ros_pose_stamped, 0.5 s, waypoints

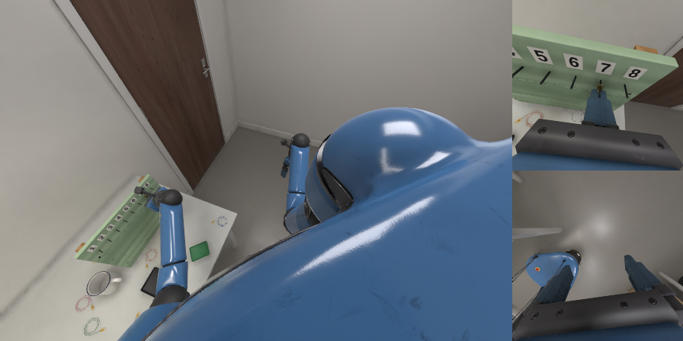R 373 -511 202, 8 -3 -100, 8 -100 4, 94. L 642 114 231, 68 39 -62, 49 -87 0, 2. Base. Camera 85 -45 943, 44 -36 -82, -63 -78 0
right_pose: {position: {x: 0.3734, y: -0.5111, z: 0.2018}, orientation: {x: 0.998, y: 0.042, z: 0.038, w: 0.018}}
right_gripper: {position: 0.0940}
left_pose: {position: {x: 0.6421, y: 0.1143, z: 0.2309}, orientation: {x: -0.869, y: -0.230, z: -0.423, w: 0.112}}
left_gripper: {position: 0.0024}
base: {forward: 0.0000, left: 0.0000, turn_left: 0.000}

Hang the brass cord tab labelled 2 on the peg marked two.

right_pose: {position: {x: 0.3735, y: -0.5113, z: 0.2018}, orientation: {x: 0.998, y: 0.042, z: 0.038, w: 0.018}}
left_pose: {position: {x: 0.6423, y: 0.1143, z: 0.2306}, orientation: {x: -0.871, y: -0.227, z: -0.422, w: 0.114}}
left_gripper: {position: 0.0174}
base: {forward: 0.0000, left: 0.0000, turn_left: -0.001}
